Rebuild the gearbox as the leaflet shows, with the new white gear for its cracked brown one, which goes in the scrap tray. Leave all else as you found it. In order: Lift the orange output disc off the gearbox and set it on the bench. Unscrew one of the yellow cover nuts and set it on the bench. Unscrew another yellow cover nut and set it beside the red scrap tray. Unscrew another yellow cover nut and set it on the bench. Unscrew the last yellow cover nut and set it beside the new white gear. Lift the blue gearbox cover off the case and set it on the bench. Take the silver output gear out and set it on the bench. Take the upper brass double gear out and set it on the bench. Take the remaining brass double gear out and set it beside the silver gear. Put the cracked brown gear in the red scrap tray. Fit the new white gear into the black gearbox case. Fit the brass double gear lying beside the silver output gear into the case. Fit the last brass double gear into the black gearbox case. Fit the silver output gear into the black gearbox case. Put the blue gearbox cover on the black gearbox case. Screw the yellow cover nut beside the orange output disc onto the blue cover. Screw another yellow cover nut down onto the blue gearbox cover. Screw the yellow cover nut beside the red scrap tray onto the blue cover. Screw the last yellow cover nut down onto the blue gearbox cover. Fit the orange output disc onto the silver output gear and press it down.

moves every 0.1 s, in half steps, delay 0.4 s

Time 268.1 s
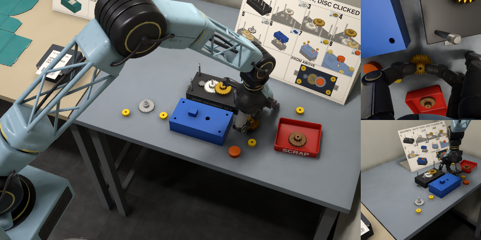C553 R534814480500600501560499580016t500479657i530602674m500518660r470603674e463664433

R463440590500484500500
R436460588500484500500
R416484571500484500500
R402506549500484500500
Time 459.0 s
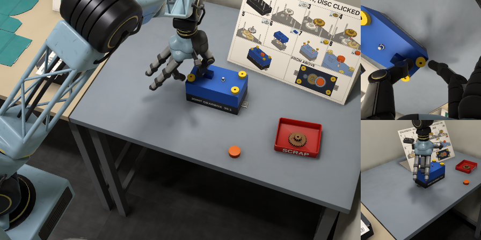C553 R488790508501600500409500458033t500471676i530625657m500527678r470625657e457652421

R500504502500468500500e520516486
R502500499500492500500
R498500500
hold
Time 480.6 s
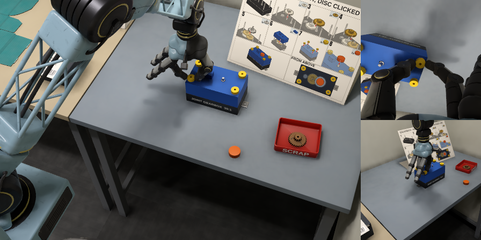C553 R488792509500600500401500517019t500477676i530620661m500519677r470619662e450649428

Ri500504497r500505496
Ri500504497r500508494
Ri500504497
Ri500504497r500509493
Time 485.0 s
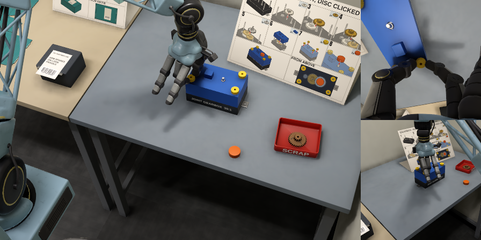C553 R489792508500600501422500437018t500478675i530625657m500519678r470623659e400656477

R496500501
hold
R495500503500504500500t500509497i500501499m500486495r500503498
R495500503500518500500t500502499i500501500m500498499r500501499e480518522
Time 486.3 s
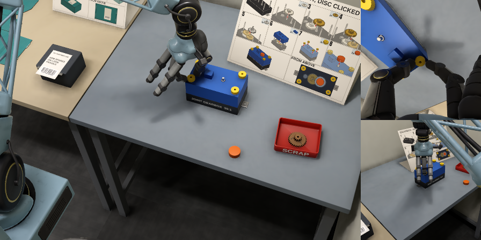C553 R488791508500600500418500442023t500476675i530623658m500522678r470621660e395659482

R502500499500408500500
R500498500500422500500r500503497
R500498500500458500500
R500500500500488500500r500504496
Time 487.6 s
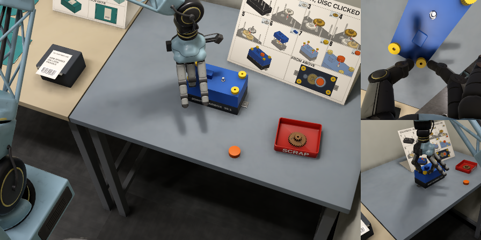C553 R489792508500600500511500401026t500474675i530623658m500523678r470621660e405652471

Rt500503499i500501499m500492497r500503497
Rt500508497i500497502m500483494r500499500
Rt500513494i500494505m500475490r500496503
Ri500491507m500475490r500494505
Rt500514494i500493505r500495504
Ri500495504r500496503
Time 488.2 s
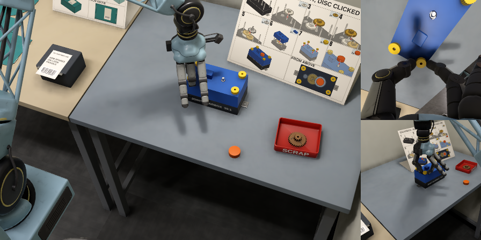C553 R489792508500600500511500401021t500477676i530623659m500522678r470620661e405652471

Ri500498501r500496502
Rr500497502
Ri500503497r500503497
Ri500508495r500508494
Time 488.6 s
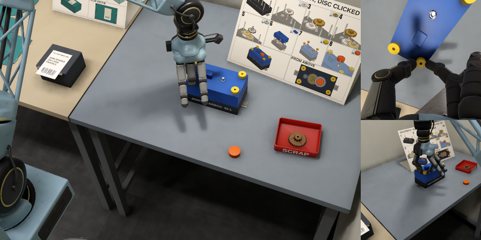C553 R489792508500600500511500401019t500478675i530609670m500520678r470612667e405652471

Ri500509494
Ri500509494r500509493
Ri500507495r500509493
Ri500503497r500508493
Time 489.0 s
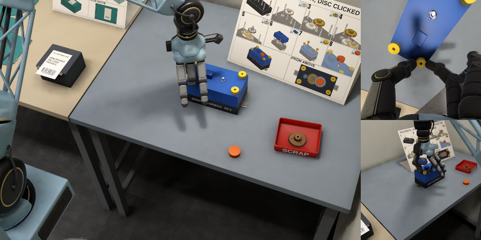C553 R489792508500600500511500401018t500478675i530609669m500520678r470610668e405652471

Ri500503497r500507494
hold
hold
hold
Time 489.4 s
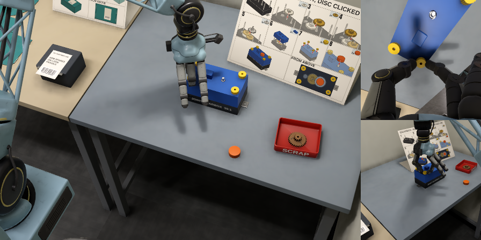C553 R489792508500600500511500401018t500478675i530619662m500520678r470621660e405652471

R500500502500520500500i500505496
R500500502500538500500
R500500502500530500500
hold
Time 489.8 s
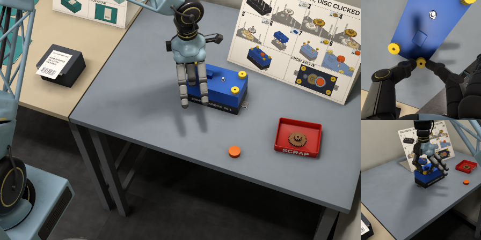C553 R489792508500600500511500401018t500478675i530622659m500520678r470626655e405652471

hold
R498500500500522500500
R498500500500544500500
R498500501500552500500
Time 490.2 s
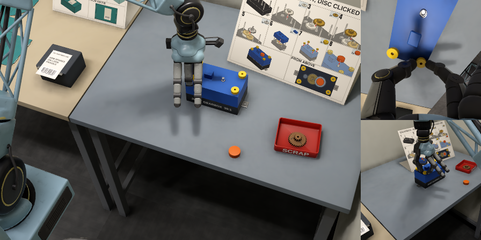C553 R489792508500600500492500400018t500479675i530626655m500520678r470626655e403653473

R500502502500548500500
R500502502500530500500
hold
hold
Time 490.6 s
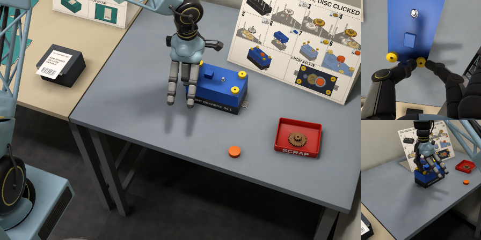C553 R489792508500600500467500406018t500479675i530626655m500519678r470626655e401654476

R498500500t500510496m500482493
Rt500503499m500494498
R500500500t500499500m500501500
R500494500
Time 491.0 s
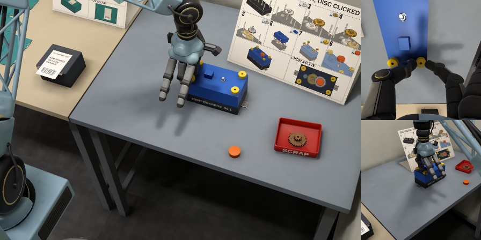C553 R488792508500600500455500411017t500479675i530626655m500519678r470626655e400655477

R500466500t500499500m500501500
R504440493500496500500t500499500
R522436458500470500500t500496500m500504500
R545452422500440502500t500492501i500499501m500507500r500499501
R560474401500428502500t500489501m500510500
R561492397500430500500t500487501m500511500
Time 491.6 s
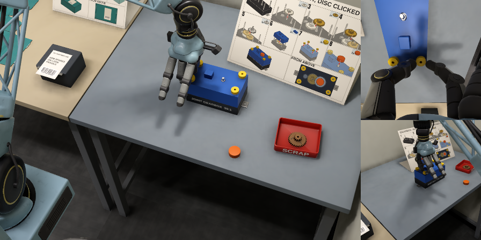C553 R489787508500600500455500410020t500478675i530626655m500521678r470626655e398652474

R556506400500430500500t500491500i500499501r500499501
R557514398500430500500t500494500m500505500
R557526398500430500500
R555538404500432500500
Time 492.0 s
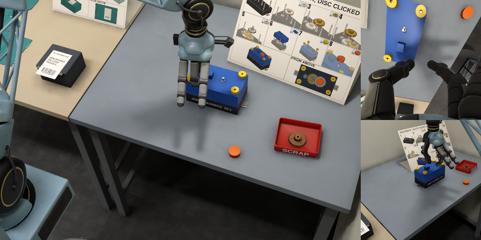C553 R498779492500600500496500400035t500470676i530626656m500529678r470626656e409644461

R552552409500432500500
R548568417500430500500
R538578433500432500500
R524582458500440498500
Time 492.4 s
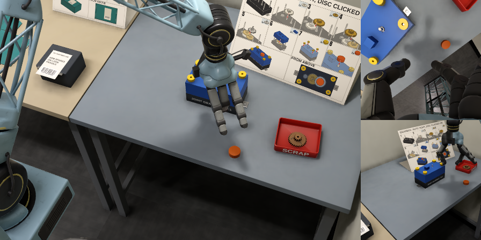C553 R510783470500600500547500412049t500463676i530625657m500535678r470625657e424643450

R509572479500456498500
R502546492500478498500
R500522500
hold
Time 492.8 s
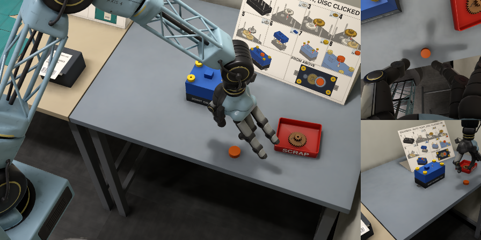C553 R520798455499600500584501446049t500463676i530625657m500535678r470625657e440648442

hold
R500500500
hold
R500510500
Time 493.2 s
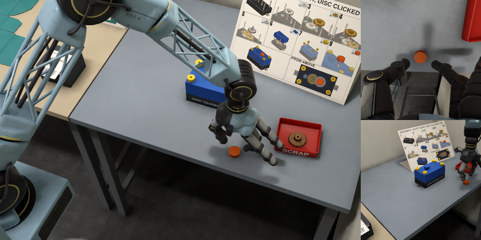C553 R520807453500600500591500459049t500463676i530625657m500535678r470625657e444651442

R498532500
R499546498
R498540500
R498524500
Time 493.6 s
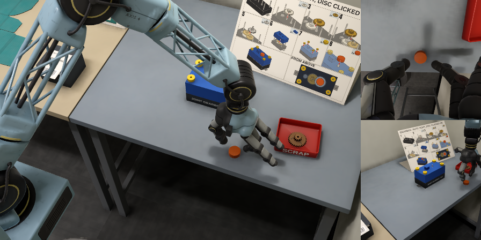C553 R520807453500600500591500459049t500463676i530625657m500535678r470625657e444651442

hold
R500502498
hold
Rm500501500
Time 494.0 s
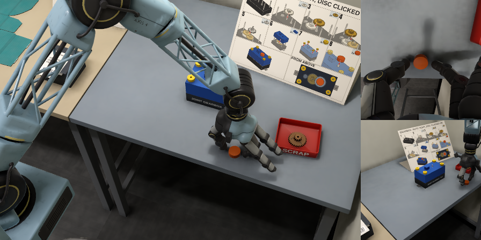C553 R520816453500600500591500459049t500463676i530625657m500535678r470625657e448656444

Rt500503500m500498500
Rt500505500m500495500
hold
Rt500505500m500496500
Rt500505500m500496500
Rt500505500m500496500
Rt500505500m500496500
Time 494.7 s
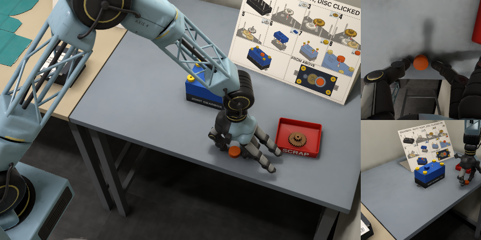C553 R520816453500600500591500459047t500464676i530625657m500534678r470625657e449656444

Rt500505500m500496500
Rt500501500m500498500
Rt500508498i500497502m500487496r500497502
Rt500515495i500494505m500477491r500494505
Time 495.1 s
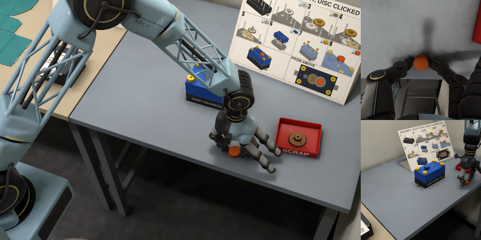C553 R520816453500600500591500459035t500470676i530625657m500528678r470625657e449656443

Rt500519493i500492507m500472488r500492507
Ri500492506m500473489r500492506
Rt500519493i500492506m500473489r500492506
Ri500492506r500492506
Ri500492505r500492505
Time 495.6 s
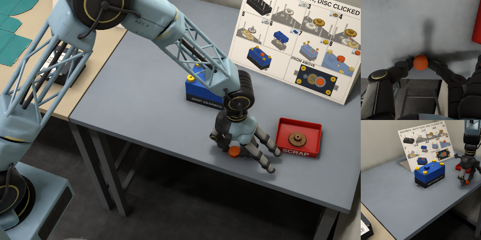C553 R520816453500600500591500459031t500471676i530622659m500525677r470622659e449656443

Ri500492505r500492505
R500490500i500493505r500493505
R500466500i500492504r500492504
R499438504500488500500
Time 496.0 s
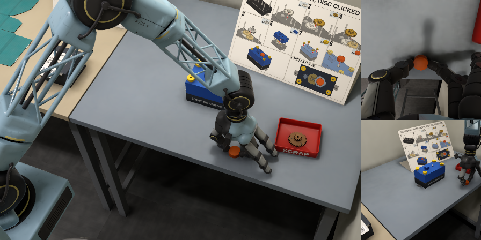C553 R520816453500600500591500459029t500472675i530612667m500525677r470612667e449656443

R499412514500460500500i500499500r500499500
R496400534500436500500i500497501r500497501
R495404558500426500500i500495502r500495502
R491418580498422501500i500495502r500495502
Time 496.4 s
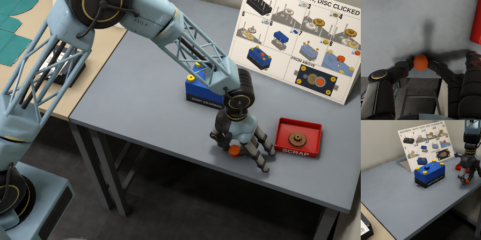C553 R520811453500600500591500459029t500472675i530602674m500525677r470602674e445652442

R491436599498422501500i500496502r500496502
R489452608500422502500
R488468614500422500500
R488482614500424500500
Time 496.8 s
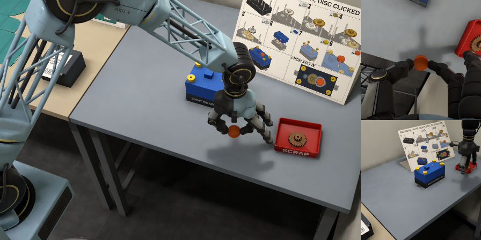C553 R519793460501600501600499498029t500472675i530599675m500525677r470599675e438644437

R488496614500426500500
R490510604502432500500
R493524583502442500500
R494532554502458500500
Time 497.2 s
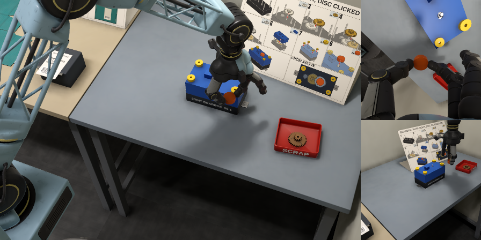C553 R517782485500600500580500560029t500472675i530595676m500525677r470595676e436644440

R498528526502478500500
R499518506
R500508498
hold
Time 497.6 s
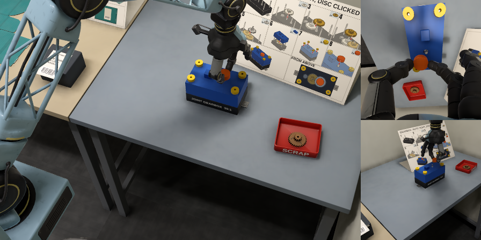C553 R515785505500600500544500590029t500472675i530595677m500525677r470595677e441651446

hold
hold
R498500500
R498502500
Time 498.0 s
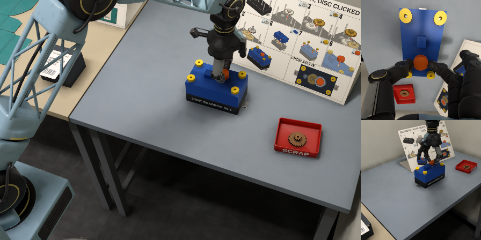C553 R514788507500600500539500592029t500472675i530595677m500525677r470595677e442652446

R498504500
hold
R500504498
hold
R500504500
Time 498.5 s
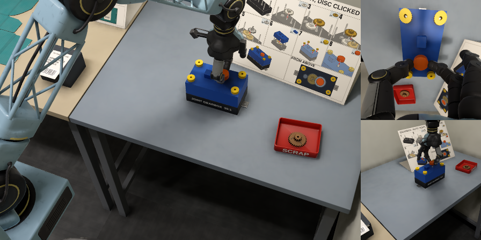C553 R514789507500600500539500592029t500472675i530595677m500525677r470595677e442652446

hold
R500504500
hold
R500502500
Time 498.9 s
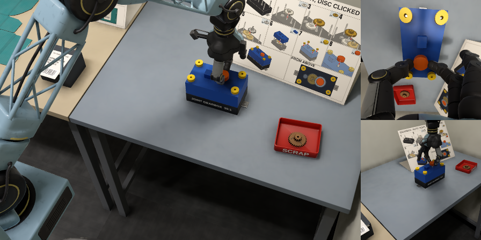C553 R514789507500600500539500592029t500472675i530595677m500525677r470595677e442652446

R500502500
R498504500
R498508500
R500510500
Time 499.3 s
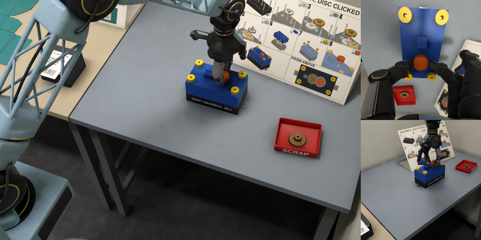C553 R514790507500600500539500592029t500472675i530595677m500525677r470595677e442653446

R500508500
R500504500
hold
hold
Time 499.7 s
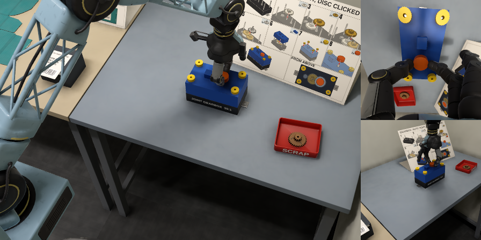C553 R514791507500600500539500592029t500472675i530595677m500525677r470595677e443653447

hold
Rt500510497m500486496
Rt500499500m500499500
Rm500501500
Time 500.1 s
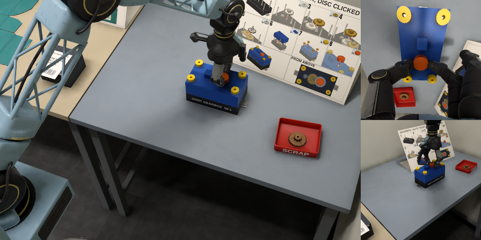C553 R514792507500600500539500592029t500472675i530595677m500525677r470595677e443654447

Rt500499500
Rt500499500
Rm500500499
Rt500496500m500504500
Rt500495500
Rt500496500
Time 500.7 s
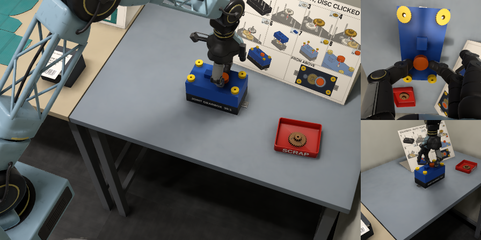C553 R514792507500600500539500592034t500470675i530595677m500527677r470595677e443654447

Rt500498500i500515492m500502500r500515492
R500496500i500519489r500519489
R500490500i500519489m500502500r500519489
R500482500i500516489r500516489
R500476500i500512490r500512490
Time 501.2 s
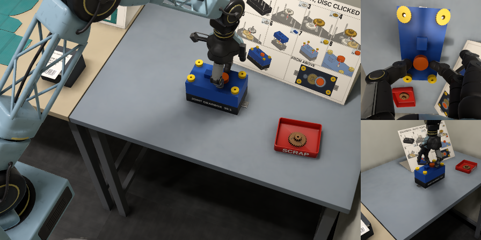C553 R514792507500600500539500592041t500466676i530595676m500531677r470595676e443654447

R496476491i500508493r500508493
R490482479i500505495r500505495
R486490470
R487498468
